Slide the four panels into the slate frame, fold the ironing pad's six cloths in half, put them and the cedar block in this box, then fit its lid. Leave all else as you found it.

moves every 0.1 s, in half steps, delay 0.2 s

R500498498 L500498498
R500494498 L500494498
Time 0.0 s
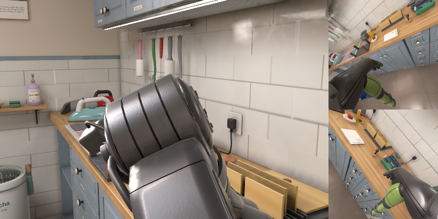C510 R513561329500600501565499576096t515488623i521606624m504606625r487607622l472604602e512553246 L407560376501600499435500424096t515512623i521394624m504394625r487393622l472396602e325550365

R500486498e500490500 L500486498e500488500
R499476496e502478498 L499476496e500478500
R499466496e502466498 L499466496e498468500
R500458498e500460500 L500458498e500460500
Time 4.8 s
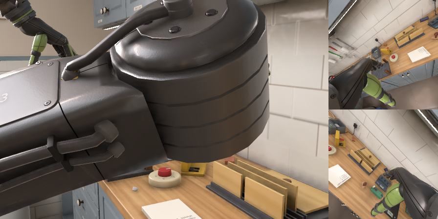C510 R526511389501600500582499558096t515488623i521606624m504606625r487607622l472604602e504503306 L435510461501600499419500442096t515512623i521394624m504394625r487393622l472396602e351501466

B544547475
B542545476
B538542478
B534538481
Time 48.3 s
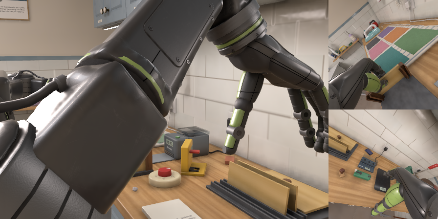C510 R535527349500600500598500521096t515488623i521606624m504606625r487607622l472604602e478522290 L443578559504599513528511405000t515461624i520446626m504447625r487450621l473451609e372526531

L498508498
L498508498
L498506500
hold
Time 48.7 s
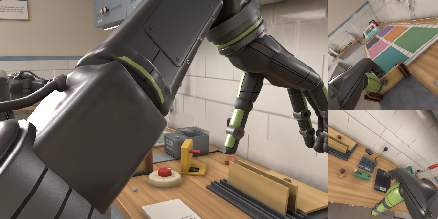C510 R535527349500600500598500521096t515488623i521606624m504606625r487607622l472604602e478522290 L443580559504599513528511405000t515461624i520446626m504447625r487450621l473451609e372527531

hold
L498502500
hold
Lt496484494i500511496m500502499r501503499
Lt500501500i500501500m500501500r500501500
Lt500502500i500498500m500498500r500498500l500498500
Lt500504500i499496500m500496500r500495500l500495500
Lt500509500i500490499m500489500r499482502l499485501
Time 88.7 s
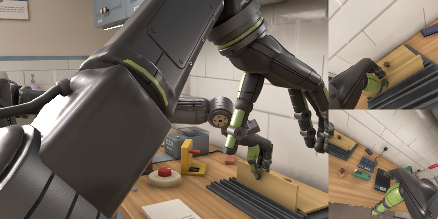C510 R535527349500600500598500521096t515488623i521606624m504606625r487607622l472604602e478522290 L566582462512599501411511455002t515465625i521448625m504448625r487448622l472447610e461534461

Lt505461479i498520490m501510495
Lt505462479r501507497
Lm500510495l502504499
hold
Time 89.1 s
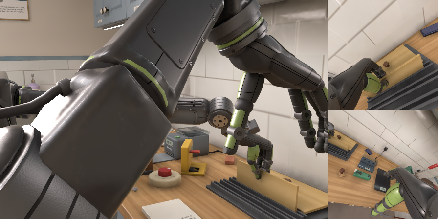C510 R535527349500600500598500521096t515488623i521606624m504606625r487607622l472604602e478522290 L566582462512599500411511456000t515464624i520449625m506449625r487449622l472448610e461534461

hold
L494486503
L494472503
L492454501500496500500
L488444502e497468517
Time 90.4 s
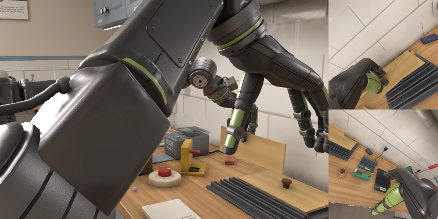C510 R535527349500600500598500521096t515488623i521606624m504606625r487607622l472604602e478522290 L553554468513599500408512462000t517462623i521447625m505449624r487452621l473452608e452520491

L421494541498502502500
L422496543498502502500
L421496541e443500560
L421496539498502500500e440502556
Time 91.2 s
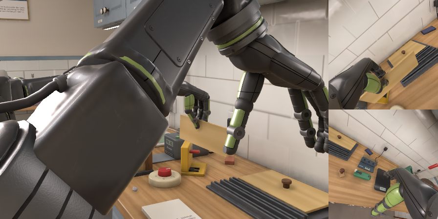C510 R535527349500600500598500521096t515488623i521606624m504606625r487607622l472604602e478522290 L521550484513599499407512465000t517462623i521447625m505449624r487452621l473452608e426521519

L421496541500502500500t502464480i498524488m500508496
L421496541500504500500
L421496539
L423496539
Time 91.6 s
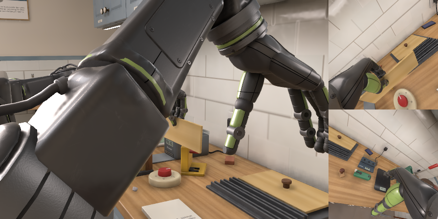C510 R535527349500600500598500521096t515488623i521606624m504606625r487607622l472604602e478522290 L502550494513599499406512467000t517462623i521447626m504449625r487452621l473452608e409523527

L423496541
L421496541498502502500
L421496539e408500509
L421496539e407498503
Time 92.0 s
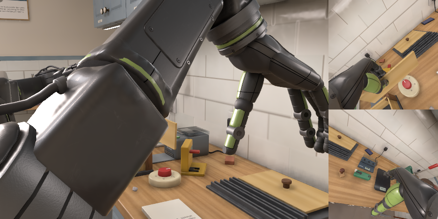C510 R535527349500600500598500521096t515488623i521606624m504606625r487607622l472604602e478522290 L486550503513599499406512468000t517462623i521447626m504449625r487452621l473452608e390524531

L421496541500502500500e408498494
L423496539
L423496539
L423496539500502502500
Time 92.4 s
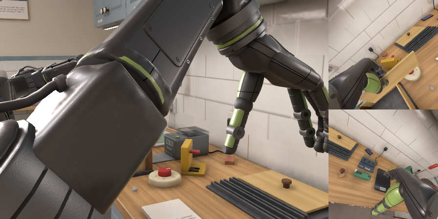C510 R535527349500600500598500521096t515488623i521606624m504606625r487607622l472604602e478522290 L471549511513599499406512469000t517462623i521447626m504449625r487452621l473452608e369524531

L423498539
L423496539
L423502539
L427510538500502500500
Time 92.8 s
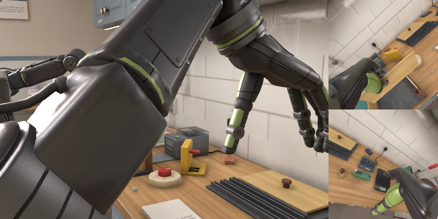C510 R535527349500600500598500521096t515488623i521606624m504606625r487607622l472604602e478522290 L454549519512599499405511470000t517462623i521447626m504449625r487452621l473452608e350525525

L442518529
L459524521
L479526509
L492524503
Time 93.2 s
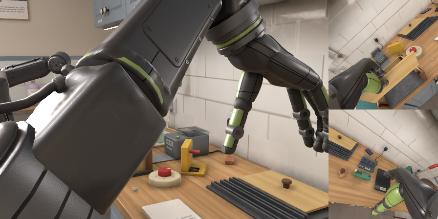C510 R534527349500600500598500521096t515488623i521606624m504606625r487607622l472604602e478522290 L440552527513599499405512471000t517462623i521447626m504449625r487452621l473452608e336526517

L500514500
L500504500
hold
Lt501464480
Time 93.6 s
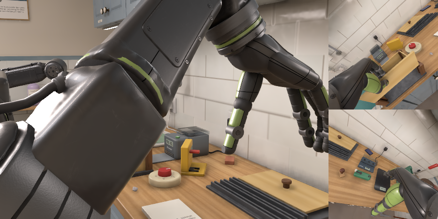C510 R534527349500600500598500521096t515488623i521606624m504606625r487607622l472604602e478522290 L439556528513599499405512471000t517462623i521447626m504449625r487452621l473452608e335526516

hold
L500498500
hold
L500500500
L502502500500502498500
L502502500502502498500
L500502500502502498500
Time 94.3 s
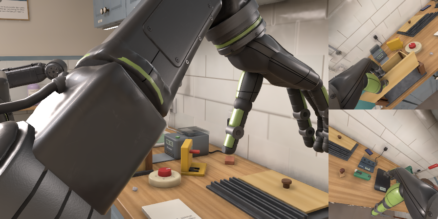C510 R534527349500600500598500521096t515488623i521606624m504606625r487607622l472604602e478522290 L439557528513599499405512471000t516462623i521447626m504449625r487452621l473452608e335526516

L500504500502502498500
L500504500502502498500
L500506498
L500508498
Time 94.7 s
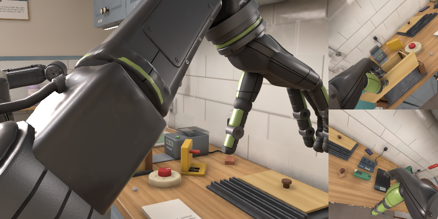C510 R534527349500600500598500521096t515488623i521606624m504606625r487607622l472604602e478522290 L439558528515599500405514473000t516462623i521447626m504449625r487452621l473452608e334526515

L500506500
L500504500
L500504500
hold
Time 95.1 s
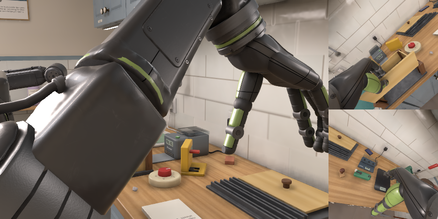C510 R534527349500600500598500521096t515488623i521606624m504606625r487607622l472604602e478522290 L439560528515599500405514473000t516462623i521447626m504449625r487452621l473452608e334526515

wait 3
L500500498t500464480i497525487m500507497r501504498
hold
L502502498
L502502498
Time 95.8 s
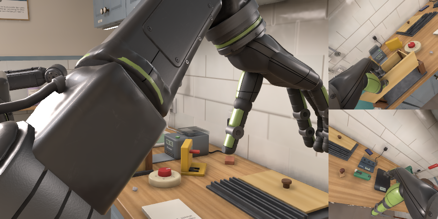C510 R534527349500600500598500521096t515488623i521606624m504606625r487607622l472604602e478522290 L439560528515599500405514473000t516462623i521447626m504449625r487452621l473452608e334526515

L500502498498500498500
L498504500
L498504500498500498500
L498506500
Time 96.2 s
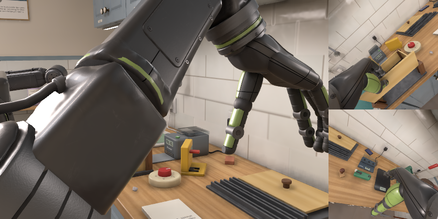C510 R534527349500600500598500521096t515488623i521606624m504606625r487607622l472604602e478522290 L440561528515599499405515472000t516462623i522447626m503449625r487452621l473452608e334525515

L498506502498500498500
L498506502
L498504500
L498504500
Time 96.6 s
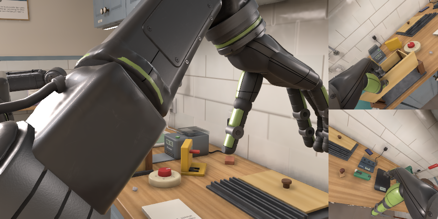C510 R534527349500600500598500521096t515488623i521606624m504606625r487607622l472604602e478522290 L440563528516599498405515472000t516462623i522447626m503449625r487452621l473452608e333525514

L498502500498500500500
hold
hold
hold
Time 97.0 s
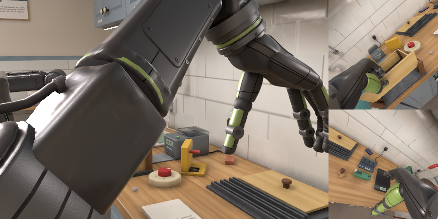C510 R534527349500600500598500521096t515488623i521606624m504606625r487607622l472604602e478522290 L439564528516599497405515472000t516462623i522447626m503449625r487452621l473452608e333525514

hold
L500500500
L500506500
L500510500
L498510500
L498508498
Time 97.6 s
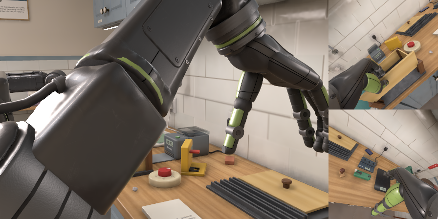C510 R534527349500600500598500521096t515488623i521606624m504606625r487607622l472604602e478522290 L439565528516599497405515472000t516462623i522447626m503449625r487452621l473452608e333525514

L500508498t499464480i497525486m501507496
L500510500
L500510500
L498510500
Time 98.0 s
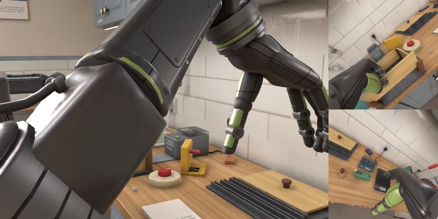C510 R534527349500600500598500521096t515488623i521606624m504606625r487607622l472604602e478522290 L439568528516599497405515472000t516462623i521447626m503449625r487452621l473452608e333525514

L498510498
L500510498
L500508500
L500508500
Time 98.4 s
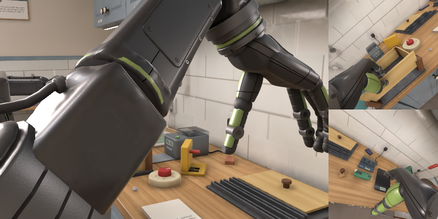C510 R534527349500600500598500521096t515488623i521606624m504606625r487607622l472604602e478522290 L439571528516599497405515472000t516462623i521447626m503449625r487452621l473452608e333525514

L498510500
L498510498
L500510498
L500510500
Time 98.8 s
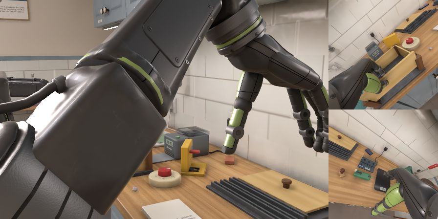C510 R534527349500600500598500521096t515488623i521606624m504606625r487607622l472604602e478522290 L439573528516599497405515472000t516462623i521447626m503449625r487452621l473452608e333525514

L500510500
L498508500
L500508498
L500510500
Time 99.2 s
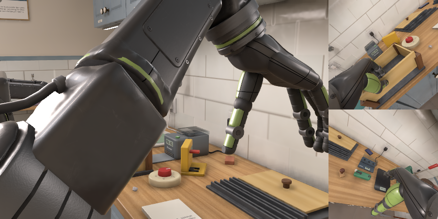C510 R534527349500600500598500521096t515488623i521606624m504606625r487607622l472604602e478522290 L439575528516599497405515472000t516462623i521447626m503449625r487452621l473452608e333525514

L500510500
L498510500
L498510498
L500510498
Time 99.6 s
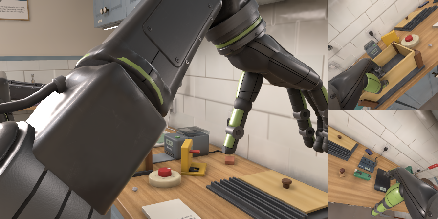C510 R534527349500600500598500521096t515488623i521606624m504606625r487607622l472604602e478522290 L439578528516599497405515472000t516462623i521447625m503449625r487452621l473452608e333524515

L500508498
L500508500
L500510500
L500508500
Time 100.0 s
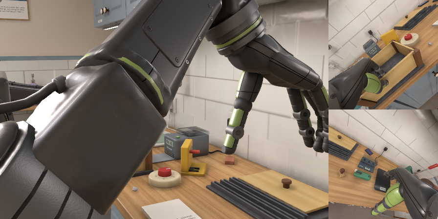C510 R534527349500600500598500521096t515488623i521606624m504606625r487607622l472604602e478522290 L439580528516599497405515472000t516462623i521447625m503449625r487452621l473452608e334524515

L498504498500502500500
hold
hold
L500498500500500500500
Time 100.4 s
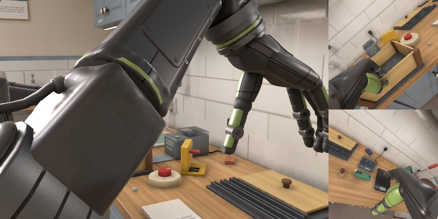C510 R534527349500600500598500521096t515488623i521606624m504606625r487607622l472604602e478522290 L439580528517599497405515473000t516462623i521447625m503449625r487452621l473452608e334524515

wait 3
L500500500t499468485i498524488r501503499
Lt498484494i499511495m501503498r501501499
Lt500501500i500499500m500499500r500499500
Lt500502500i501497500m500497500r500497500l500497500
Lt500504500i500496500m499496500r499496500l500495500
Lt499512500i500487500m500485500r500485501l499483501
Lt499512500i500488500r500487500l499486501
